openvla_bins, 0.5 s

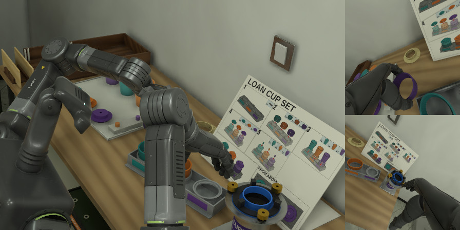R 52 126 1037, -8 85 51, 86 -19 46, 96, tips 15 -12 123, 21 106 124, 4 106 125, -13 107 122, -28 104 102. L -53 16 1524, -9 85 52, -53 40 -75, 69, tips 15 -4 124, 24 -88 125, 6 -89 125, -10 -43 56, -22 -42 50. Base. Camera 1759, 8 -85 -51

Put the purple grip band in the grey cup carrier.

128 128 128 128 128 128 255 128 128 128 128 128 128 128 128 128 128 128 128 128 128 128 163 155 81 126 145 139 144 128 128 128 128 128 128 128 128 128 128 128 128 128 128 128 128 128 128
